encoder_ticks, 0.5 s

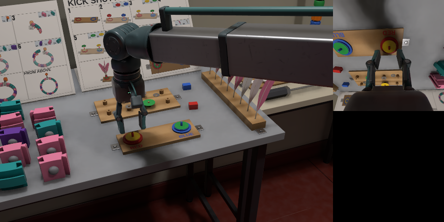R joints -34 81 188 149 0 -81 34, 701 441 48, 0 0 -100, 0 100 0, 43. Torso joints 691. Base. Camera -84 603 585, 81 -26 -53, -33 -94 -3
1660,2968,188,149,2048,1128,2435,43,691,0,0,2048

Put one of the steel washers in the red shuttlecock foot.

1724,2975,233,195,2047,1122,2371,30,691,0,0,2048
